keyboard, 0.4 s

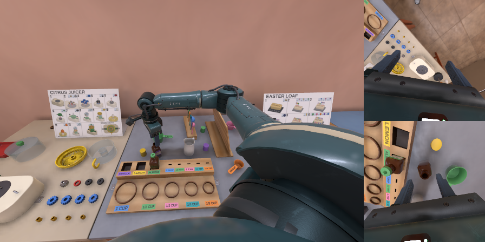R -133 435 413, 0 100 -1, -54 1 84, 56. L -504 164 3, 1 100 -1, -77 0 -64, 110. Base. Head -40 38. Camera 565, 0 61 79, 100 0 0

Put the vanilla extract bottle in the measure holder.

R> a2 f49
